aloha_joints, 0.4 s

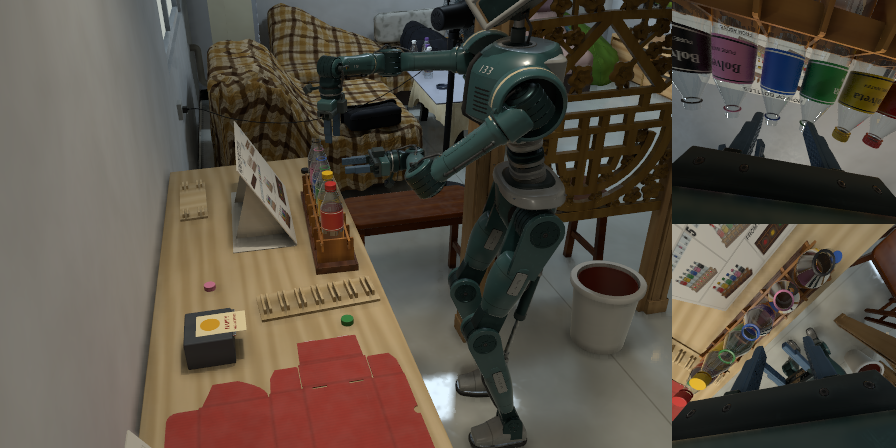R joints 84 25 -75 80 -98 100 76, 531 -117 283, 0 0 -100, -38 -92 0, 52. L joints 52 -1 -101 86 -35 -102 -79, 490 -66 204, 99 12 -1, -12 99 0, 57. Torso joints 470. Base. Camera 522 1696 971, 1 -88 -48, -100 2 -4
[0.915, -0.024, -1.770, 1.499, -0.609, -1.772, -1.382, 0.51, 1.461, 0.437, -1.316, 1.393, -1.708, 1.752, 1.325, 0.47, 0.470, 0.000, 0.000, 0.000]

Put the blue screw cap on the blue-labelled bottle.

[0.931, -0.084, -1.744, 1.366, -0.582, -1.686, -1.361, 0.51, 1.364, 0.712, -1.327, 1.582, -1.729, 1.680, 1.066, 0.47, 0.470, 0.000, 0.000, 0.000]
